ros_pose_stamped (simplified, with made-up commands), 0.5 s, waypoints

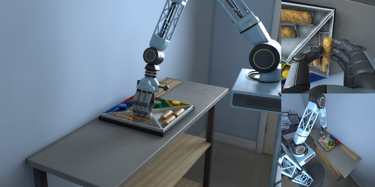R 576 195 86, 4 29 -96, 15 94 29, 26, tips 0 -26 175, 30 24 178, 0 24 178, -30 24 178. Camera -6 1749 805, 34 -87 -35, -93 -36 0
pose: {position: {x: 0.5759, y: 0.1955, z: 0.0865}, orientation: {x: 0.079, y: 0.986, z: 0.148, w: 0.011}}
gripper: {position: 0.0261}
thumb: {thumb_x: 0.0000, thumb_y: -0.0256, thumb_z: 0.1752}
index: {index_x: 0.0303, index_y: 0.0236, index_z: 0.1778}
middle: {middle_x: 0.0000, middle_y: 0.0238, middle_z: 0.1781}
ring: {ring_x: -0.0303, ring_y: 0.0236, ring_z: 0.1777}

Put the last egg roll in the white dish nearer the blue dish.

pose: {position: {x: 0.5757, y: 0.1950, z: 0.0651}, orientation: {x: 0.079, y: 0.986, z: 0.148, w: 0.011}}
gripper: {position: 0.0111}
thumb: {thumb_x: 0.0000, thumb_y: -0.0132, thumb_z: 0.1711}
index: {index_x: 0.0303, index_y: 0.0175, index_z: 0.1759}
middle: {middle_x: 0.0000, middle_y: 0.0174, middle_z: 0.1757}
ring: {ring_x: -0.0303, ring_y: 0.0165, ring_z: 0.1757}
